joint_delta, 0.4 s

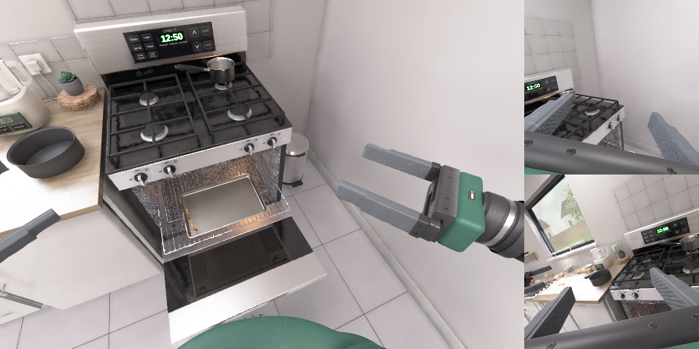R joints 128 81 140 133 0 40 151, 323 -183 1280, 67 74 -7, 73 -67 -17, 110. L joints 26 -5 -45 118 74 105 45, 351 331 1260, 77 -64 -7, -62 -71 -32, 110. Torso joints 563. Base. Camera 105 -7 1546, 64 -7 -76, -11 -99 0

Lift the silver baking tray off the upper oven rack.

R500500501500501500501500 L501501499500500502499500 B498502491
